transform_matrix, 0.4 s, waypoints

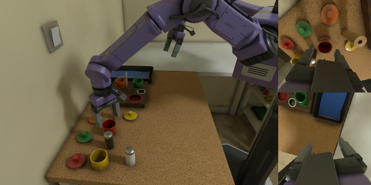R 495 58 163, 17 26 -95, 84 -55 0, 92. L 436 612 77, 0 -1 -100, -14 -99 1, 71. Base. Camera 8 932 532, 54 -64 -55, -78 -63 -3
right matrix: 0.517 0.838 0.173 0.495 0.796 -0.545 0.264 0.058 0.315 0.001 -0.949 0.163; gripper: 0.092
left matrix: 0.990 -0.141 -0.001 0.436 -0.141 -0.990 -0.006 0.612 0.000 0.006 -1.000 0.077; gripper: 0.071
base: 0.000 0.000 0.000

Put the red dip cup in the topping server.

right matrix: 0.517 0.838 0.172 0.494 0.796 -0.545 0.264 0.058 0.315 0.001 -0.949 0.163
left matrix: 0.990 -0.141 0.001 0.434 -0.141 -0.990 -0.004 0.610 0.002 0.004 -1.000 0.037
